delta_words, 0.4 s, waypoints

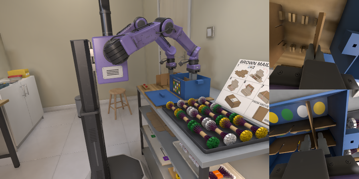R 389 290 1069, 0 100 0, 20 0 -98, 22. L 289 299 1314, 0 100 0, 20 0 -98, 6. Base. Camera 407, -2 29 96, 100 7 0

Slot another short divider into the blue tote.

R left 6 up 67 near 27 ccw 11 open 23 L right 1 up 105 near 6 tipaway 0 close 6 B500500500
